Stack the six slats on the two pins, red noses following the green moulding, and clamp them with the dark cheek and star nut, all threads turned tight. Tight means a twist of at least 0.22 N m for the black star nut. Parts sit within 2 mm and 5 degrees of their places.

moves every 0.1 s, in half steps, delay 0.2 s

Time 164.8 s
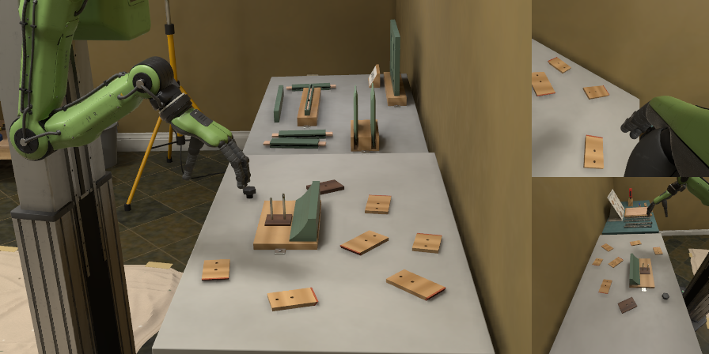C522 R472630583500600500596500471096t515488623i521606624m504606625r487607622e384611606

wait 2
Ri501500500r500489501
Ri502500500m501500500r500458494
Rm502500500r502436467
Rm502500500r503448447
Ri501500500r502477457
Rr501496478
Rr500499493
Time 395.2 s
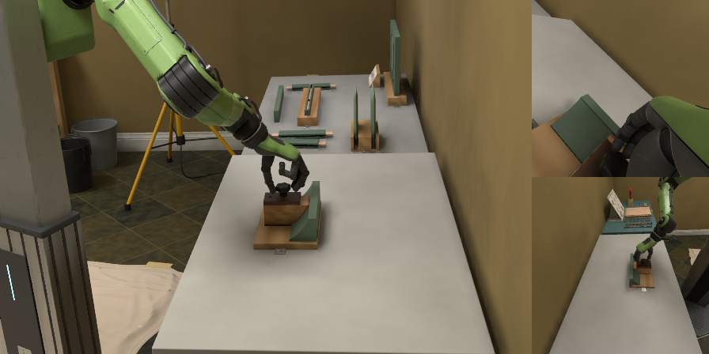C522 R505666653502600500592498538036t514520625i524571625m506572625r490542556e471575582

R497500501500400504500r500499505
R498498499504424500500i500501500r500498506
R497498496506448496500t501500499r500499506
R499498497506474496500m500501500
Rr500500503
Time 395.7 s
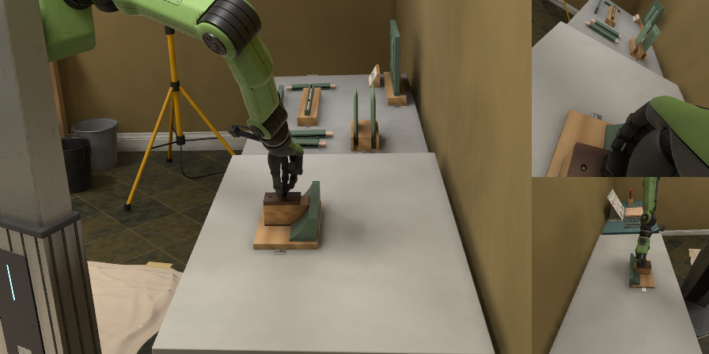C522 R504666654500600499533500594036t514521625i524572625m506572625r490540561e483559589

R500498500500500500500r500500502
hold
hold
hold
hold
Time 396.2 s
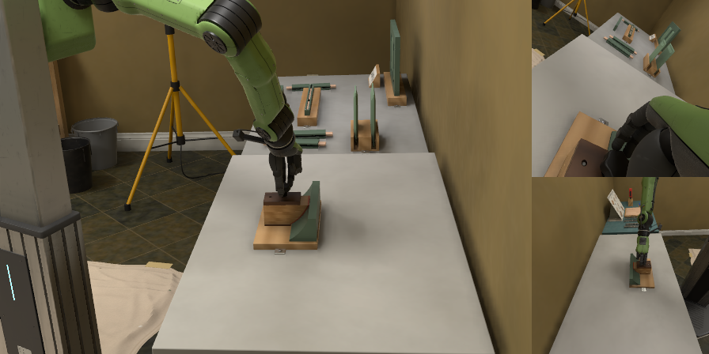C522 R504665653501600501526499597037t515521624i524572625m506573625r490540566e483559588

Rt500504500i500495500m500495500
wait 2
Rt500500501i499500500m500495500
Rt500498500m500495500
Rt500499500i500499500m500500499
Rt500506499i500496500m500498499r500500499
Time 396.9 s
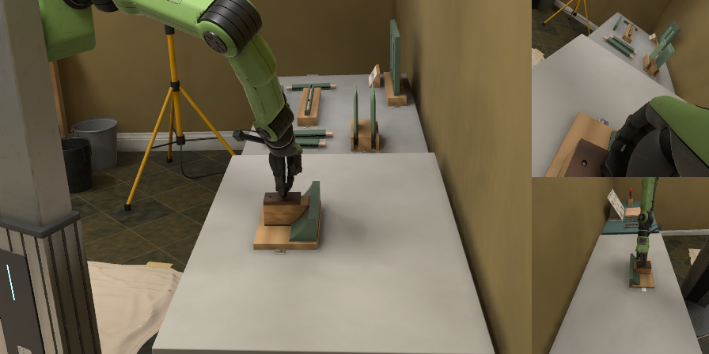C522 R504665653501600501526499596031t515522624i523569625m506567626r490540566e483559588

Rt501512498i500494499m500496498r500500497
R498500499t501515497i499493498m500494498
Rt501508498i499495498m500496498r500500497
R499502502497514501500t501509498i499494498m500495498r500500497
R499502502494540504500
R501502503494570504500i500494499r500500497
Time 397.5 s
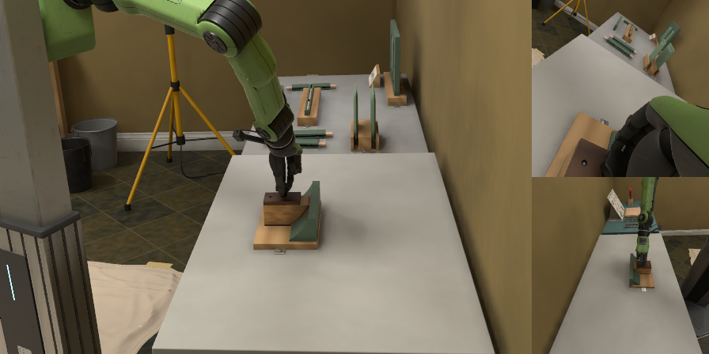C522 R504666653501600500529499596028t515524624i523568625m507567624r490540562e483560588

R502500501497592501500t502511498m499494499r500501497
R501500498504606497500t502513497i499494499
R499500497505610494500t503515497i499494499r500501498
R498500499503608493500m500494498r500501498
R499502502501608498500i499493498
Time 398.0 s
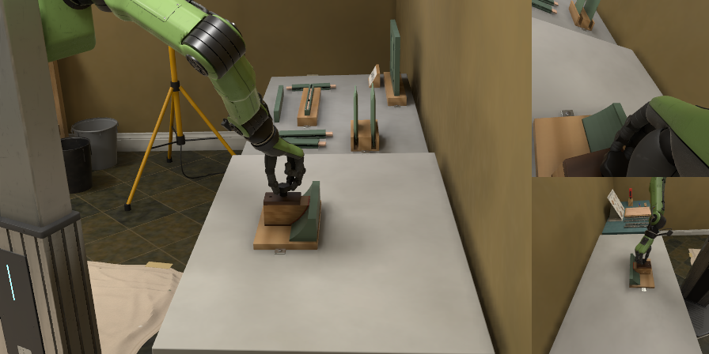C522 R504666653501600500589499546027t514524624i524567625m506566625r490541558e471574582

R501502503499608502500r500501499
R504500502500608504500
R504500502501606503500
R504500502500600500500
R502500501498574499500
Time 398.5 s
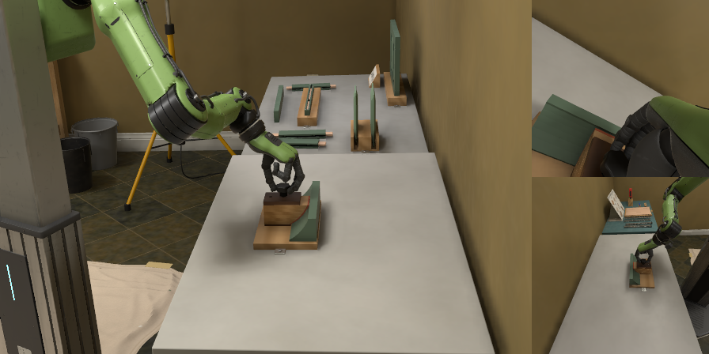C522 R504666653500600501589500454027t514525624i524567625m506566625r490542556e455605596

R502500501498538499500
hold
hold
R503502499500498500500t503511498i499494499m500495499
R504502500500496500500t501504500i500498500m500498500
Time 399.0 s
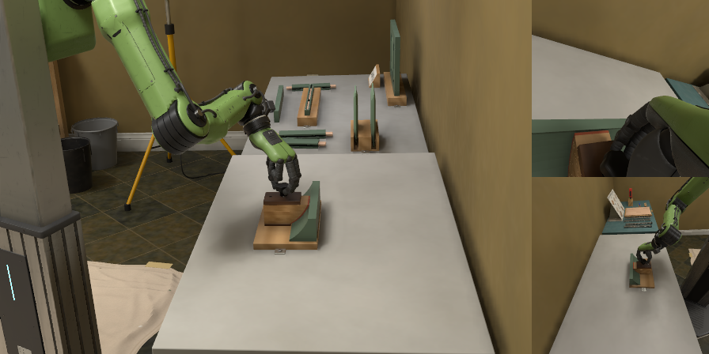C522 R504666653500600500568500427027t514525624i524567625m506566625r490542556e454611605

R504500502500494500500t500499500i500501500m500501500
R502500501500486500500t500498500i500502500m500502500
R503502499500456500500t500497500i500504500m500504500
R503502499500424500500
R500500500499400497500
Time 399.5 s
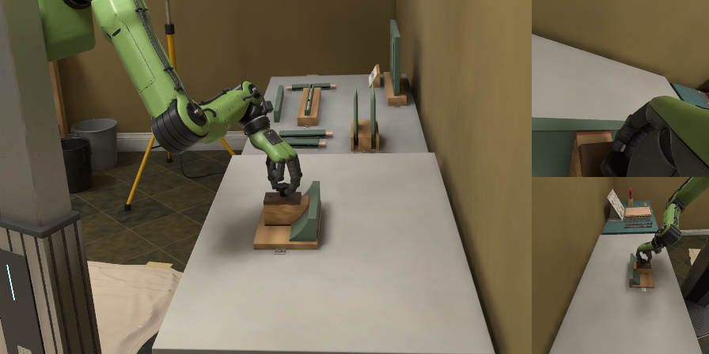C522 R504666653500600500578500437032t514522624i524569625m506568625r490542556e454609601

R498498499500388496500
R497500501502384496500
R499500502502382501500m500501500
R501500503497382505500t500501500m500502500r500499505
R500500504495384506500t501501500i500501500
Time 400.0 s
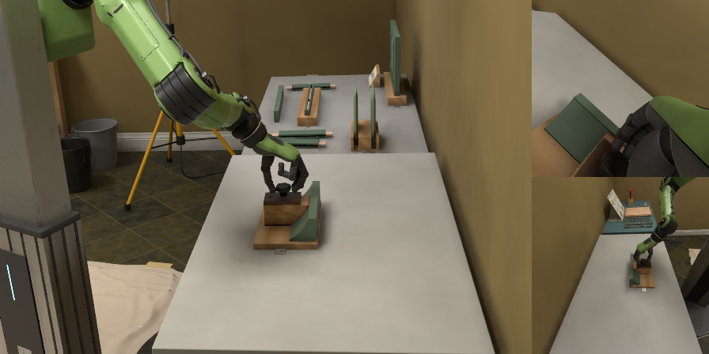C522 R505666653502600500596498528036t514520625i524571625m506570625r490542556e466582582

R497502505497390505500r500499505
R497500501501400503500r500499505
R497498496504424500500r500499504
R499496497506450496500r500499503
R499498497504476497500
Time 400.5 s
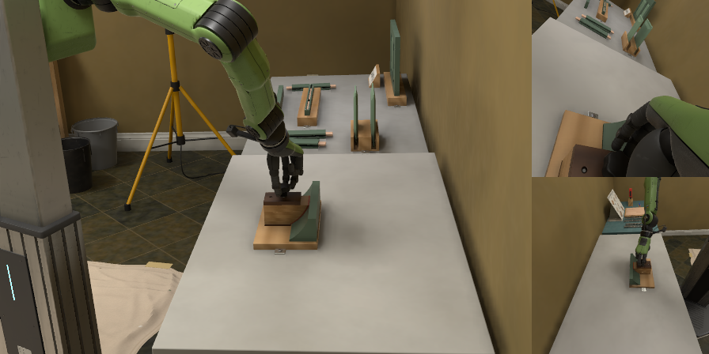C522 R504666653500600499537501593036t515521625i524572625m506572625r490540564e483560588

R500500500501492498500r500500501
R500500500
hold
Rt500505500i499495500m500496500
Rm500495500
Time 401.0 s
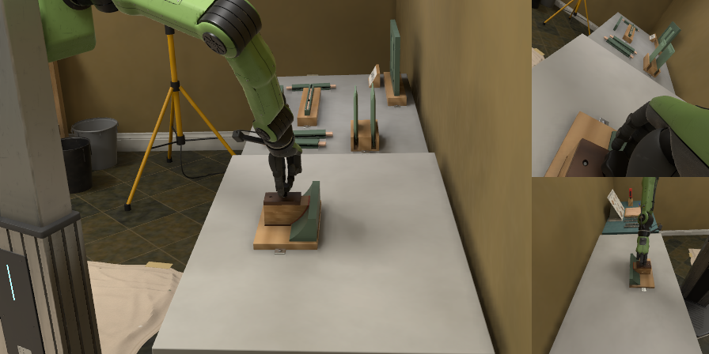C522 R504666653502600501526499597036t515521625i524572625m506572625r490540566e483560588

Rt500505500i500495500m500495500
Rt500499500i500499500m500495500
Rt500504499i500498499m500499499
Rt501510498i499495499m500497499r500500498
Rt501515497i499493499m500496498r500500497
Rt501511498i499495499
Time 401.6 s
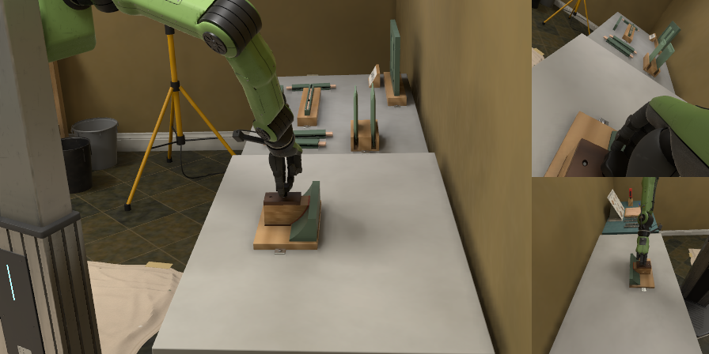C522 R504666653502600501526499596029t515524625i524568625m506568625r490540566e483560588

R499500502500504500500i499494499r500500497
R501500503496526503500r500500497
R501500503493554506500
R502500501496582505500t502512497m500495498r500500497
R500500500501600498500t502514496i499493498
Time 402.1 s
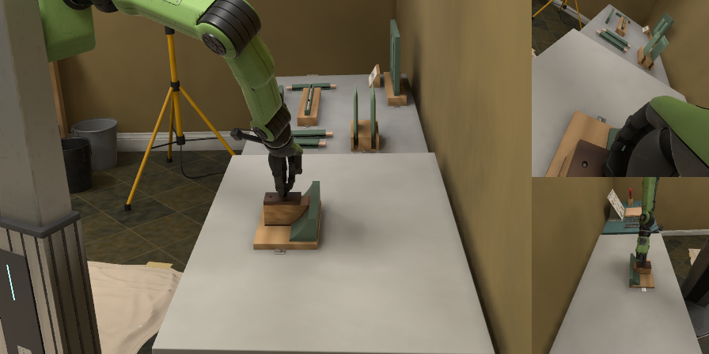C522 R504666653499600498544502590028t514525625i523568626m506567625r490540561e483560588

R499500497505608494500t502516496m500494498r500501497
R499500497505608494500
R498500499503608495500r500501498
R499500502498608499500t502513497m500495499r500501499
R502500501498608504500t503514496
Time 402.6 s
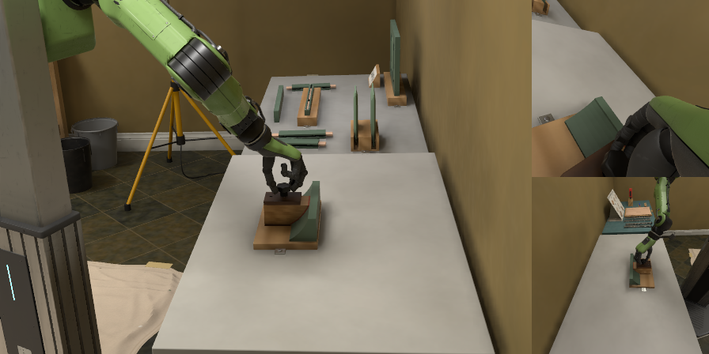C522 R504666653502600501598498518027t514525624i523568625m506567625r490541557e464585582

R504500500500606504500t503515496m500494498r500501499
R505500498499602502500
R503498499497590501500
R503500499498556499500
R503500499498522499500
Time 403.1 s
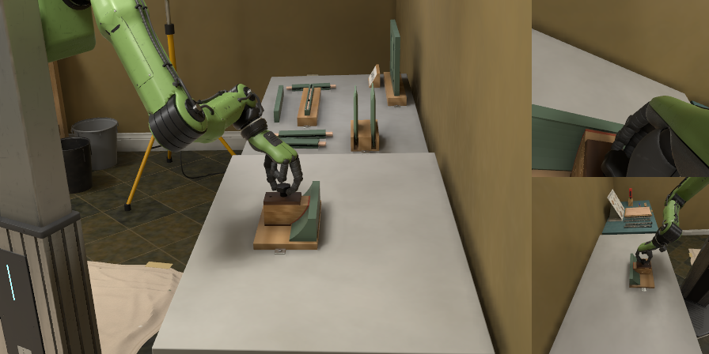C522 R504666653500600501575500434027t515525624i523568625m507567625r490543556e454610602

hold
hold
Rt503511498i500495499m499496499
hold
Rt501505499i500497499m500498499
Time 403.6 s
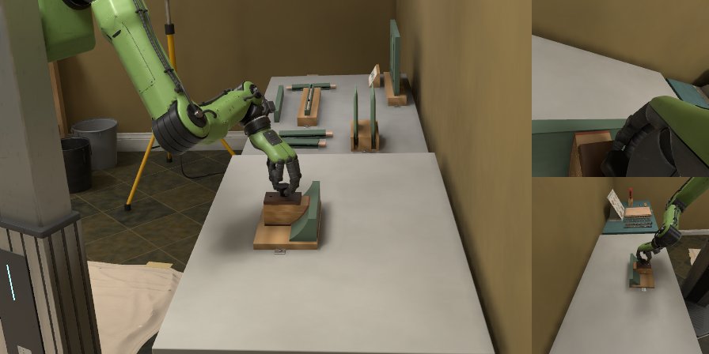C522 R504666653500600500568500427027t515525624i524568625m506567625r490543556e454611605

R500500500500498500500t500501500i499500500m501500500
R502500501500494500500t500499500i499501500m501501500
R502500501500492500500t500498500i500503500m500503500
R503500499500472500500t500497500i500503500m500503500
R501500498500442500500
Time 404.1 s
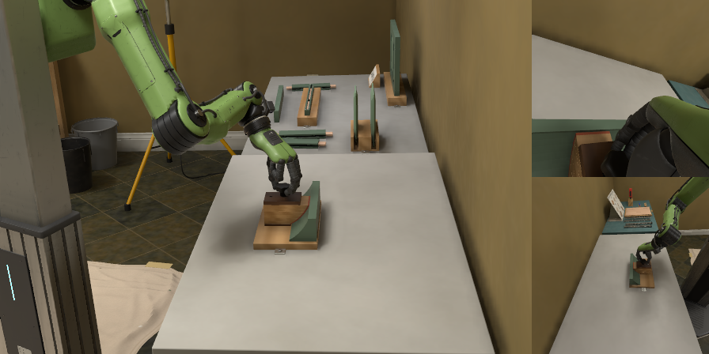C522 R504666653500600500570500429031t515523624i523569625m507569625r490543556e454611604

R499500497500412500500
R498500499499392497500
R498500499500384496500
R499500502501382498500t500501499
R498500504501384503500
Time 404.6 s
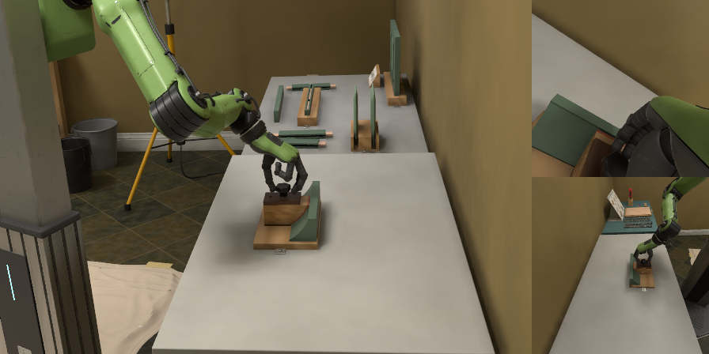C522 R505666653502600499600498498036t515520625i523571625m507571625r490543556e459593586

R500502504497384507500t500501500i500501500m500501500r500500501
R498502504497388507500r500498505
R499500502500394504500m500501500r500497506
R498498499504412502500r500498506
R497496496506436496500r500500505
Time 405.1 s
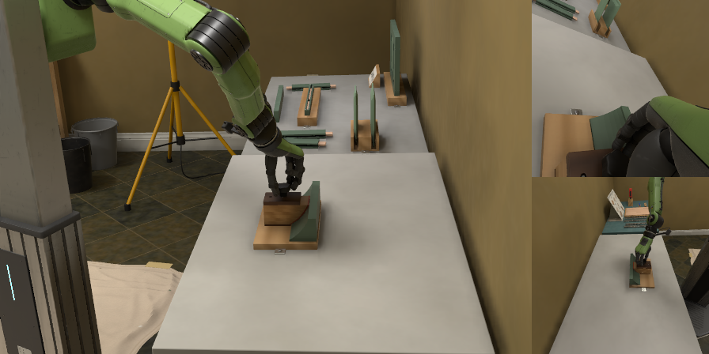C522 R504666654499600498555502584036t515521624i523572625m507572625r490541560e480563586

R499498497504462495500r500500504
hold
hold
hold
hold
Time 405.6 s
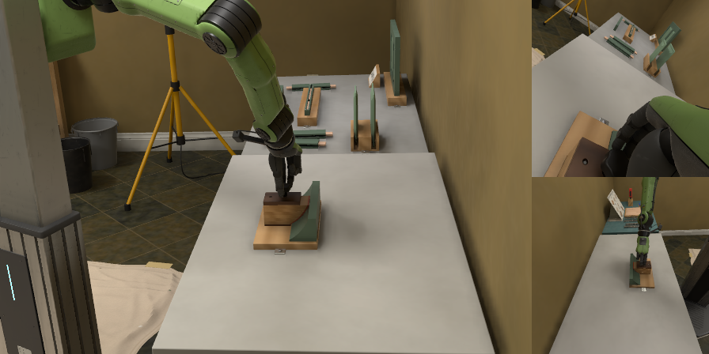C522 R504666653502600501526498597036t515521624i523572625m507572625r490540565e483560588

hold
Rt500505500i500495500m500495500
hold
Rt500505500i500495500
Rt500501500i500499500m499500500
Rt501506499i500497499m500498499
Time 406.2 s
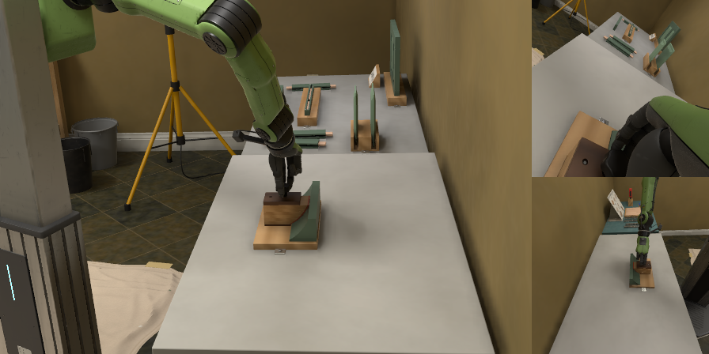C522 R504666653502600501526499596030t515524625i524569626m506569625r490540566e483560588

Rt501511497i500494498m500495498r500500498
Rt501515496i499492498m500493498r500500497
hold
R499500502499514502500i499492498r500500497
R501500503496540505500r500500497
R501500503494568504500t502514497
R502500501497592501500r500500497
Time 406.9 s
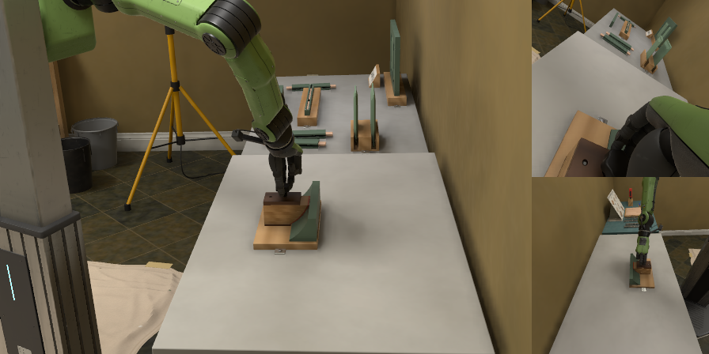C522 R504666653500600500538500592027t514525624i524568625m506567625r490540561e482560588

R500500500502604496500
R499500497505608494500
R498500499504608495500t503515496i499494499r500501498
R499500502501606498500
R501500503499606502500
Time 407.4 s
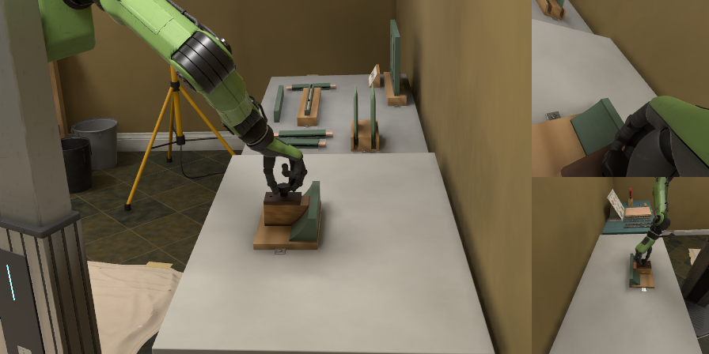C522 R504666653501600501596498528027t514525624i524568625m506567625r490540558e466581582

R504500502498608504500i499492498r500501499
R504500500498606504500
R503500499499598502500
R503500499498574499500r499502499
R503500499498538499500
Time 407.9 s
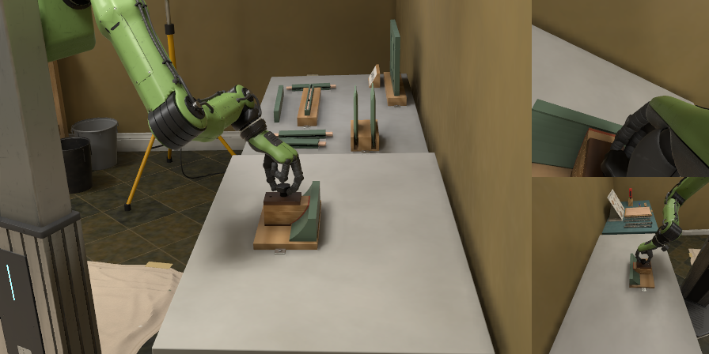C522 R504666653500600501580501440027t514525624i524568625m506567625r490542556e454608600

hold
hold
hold
hold
R502500501500498500500t503511498i499495499m500496499
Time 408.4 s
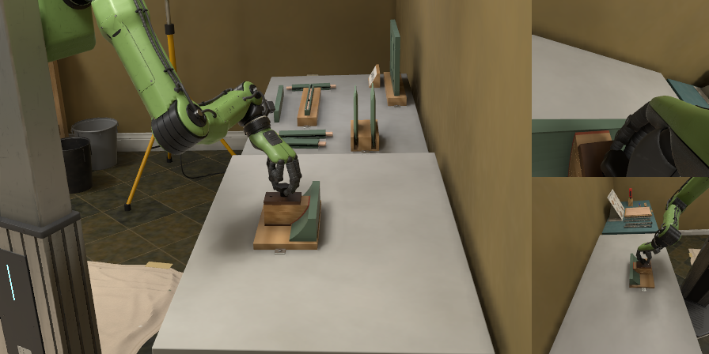C522 R504666653500600500569500427027t514525624i524568625m506567625r489544555e454611605

R502500501500496500500t501504500i500498500m500499500
R502500501500494500500t500499500i500501500m500501500
R502500501500486500500t500498500i500502500m500502500
R503500499500456500500t500497500i500504500m500504500
R501500498500426500500
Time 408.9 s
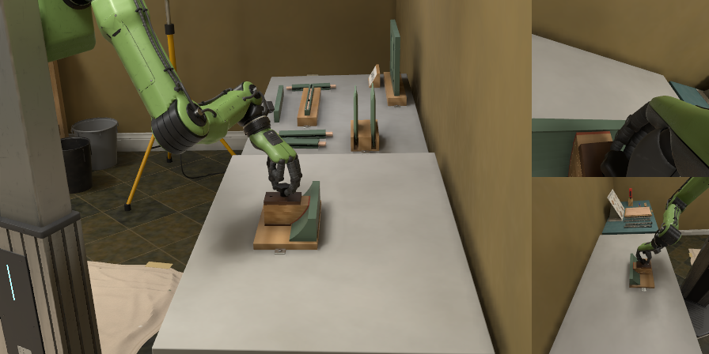C522 R504666653500600500572500431031t514523624i524569625m506568625r489544555e454610603

R499500497499402497500
R498502499500388496500t500500499
R498502499502382496500
R499500502500382500500
R499500502497384505500
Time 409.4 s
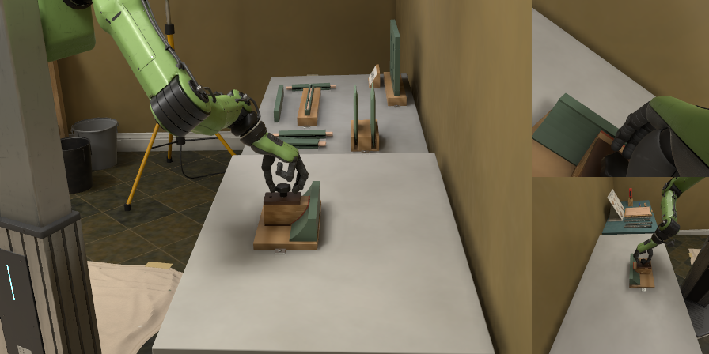C522 R505666653502600500600498509037t515520624i524572626m506571625r489544555e461589584

R498500504497384507500t500501500r500499502
R498502504497390505500m500501500r500498506
R497500501501402503500r501497506
R497498496505426498500t500500501r501498507
R497498496506450496500
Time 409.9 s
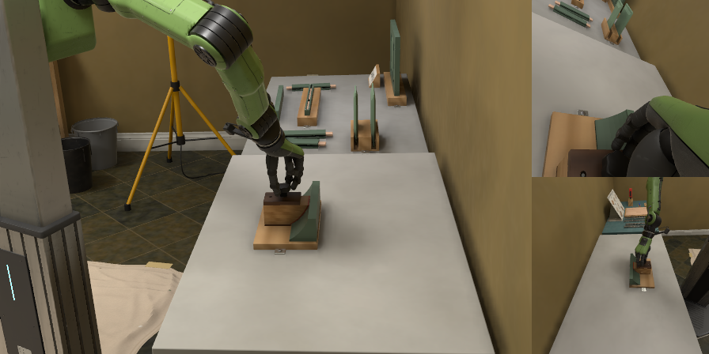C522 R504666654500600499548501588036t515521624i524572626m506572625r490541560e481562587

R499498497504474495500r500500504
hold
hold
hold
Rt501506500i500494500m500495500
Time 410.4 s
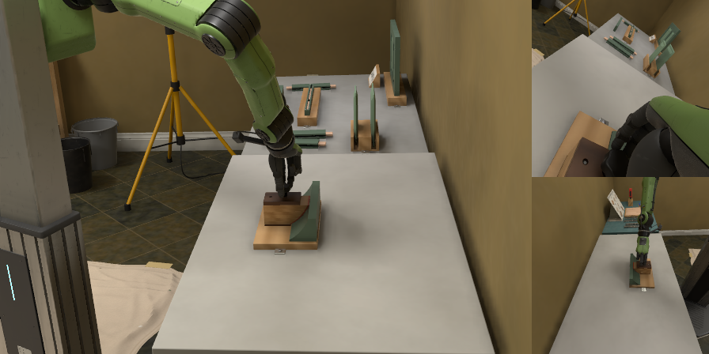C522 R504666653502600502526498597036t514521625i524572626m506572625r490540566e483560588

hold
Rt500506500i500494500m500495500
Rt500500499i499499500m500495500
Rt500505499i499496499m500498499
Rt501511497i499494498m500497498r500500498
Rt502516497i499492498m500496498r500500497
Rt501513498i499494499m500497499
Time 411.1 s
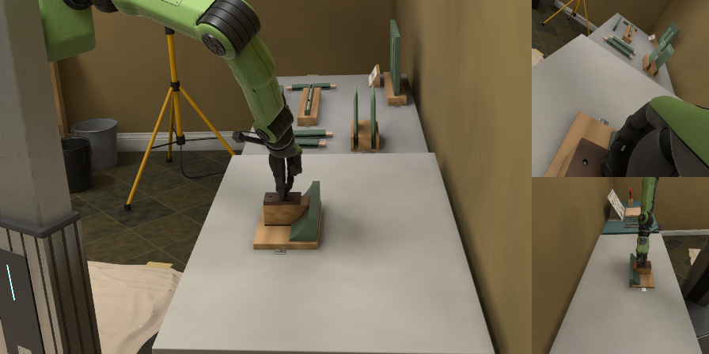C522 R504666653502600502526498597029t515524625i524568626m506567625r490540566e483560588

R499500502497514501500m500496499r500500497
R501500503493540506500t501511498r500500497
R501500503493570506500t502511497i499493498
R502500501499594502500t503513496r500500497
R501500498504606497500t503513497
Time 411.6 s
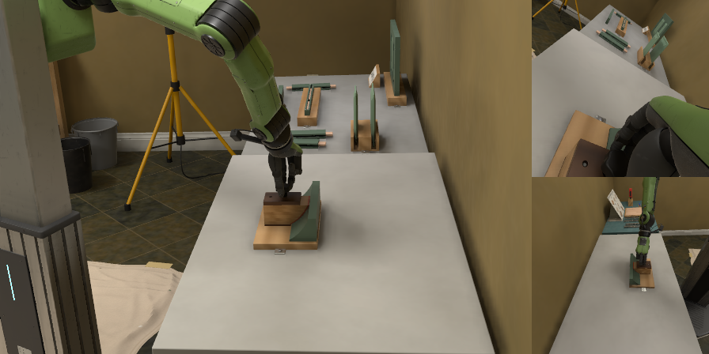C522 R504666653499600499543502590028t514525625i524568626m506568625r490541561e482561587

R498500495505608494500t503515497r500501497
R499500497503608495500t503516496i499493498m499495498
R499500502499608497500i499492498r500501498
R501500503499608502500r500501499
R502500501500608504500r500501499
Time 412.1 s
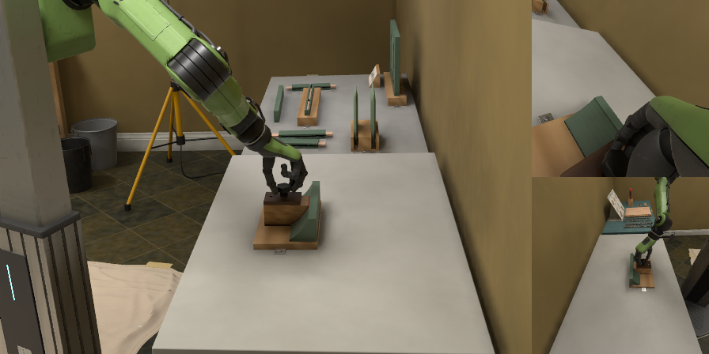C522 R504666653502600501598498518027t514525624i524568625m506567625r490541557e461589584

R504500500500606504500r500501499
R504498500499600502500
R503498499497574501500
R503500499498536499500
R502500496498510499500
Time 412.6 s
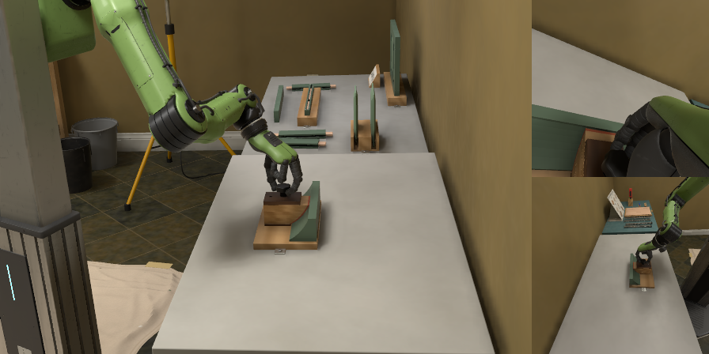C522 R504666653500600501574500432027t514526624i524568625m506567625r490543556e454611604

hold
Rt504513497m500495499
Rt504512497i499493498m500496499
Rt503509498i499495499m500497499
R502500501500498500500t501504500i500498500m500499500
